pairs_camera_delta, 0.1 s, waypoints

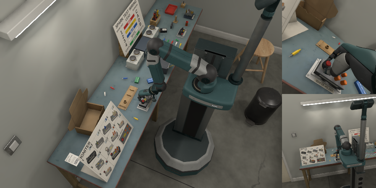R 15 54 1844, -5 65 76, -91 -35 24, 14, tips 10 27 124, 15 66 125, 6 45 63. Base. Camera 1614, 0 -57 -82

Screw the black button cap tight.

position x=+1 y=-1 z=+1 rotation rx=+0.0 ry=+0.3 rz=+0.3 grip=+11 thumb thumb_x=+3 thumb_y=-8 thumb_z=+0 index index_x=+0 index_y=+9 index_z=+0 middle middle_x=+0 middle_y=-1 middle_z=+5 | base forward=+1 left=+0 turn_left=+0.0
